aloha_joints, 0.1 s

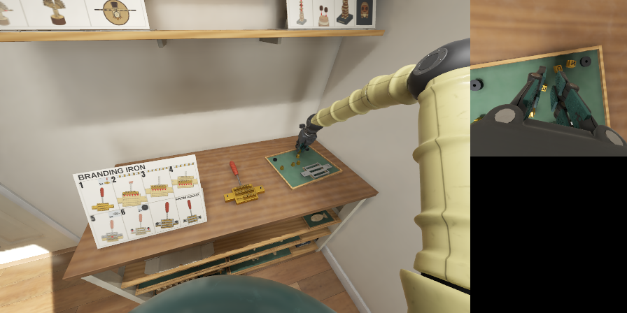R joints 123 20 12 79 -34 -28 14, 955 -343 75, 34 1 -94, 1 -100 -1, 19. Torso joints 654. Base. Camera 136 5 662, 77 6 -64, 7 -100 0
[2.151, 0.343, 0.202, 1.380, -0.590, -0.497, 0.236, 0.17, 0.654, 0.000, 0.000, 0.000]

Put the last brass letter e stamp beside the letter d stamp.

[2.145, 0.341, 0.203, 1.387, -0.612, -0.481, 0.257, 0.17, 0.654, 0.000, 0.000, 0.001]
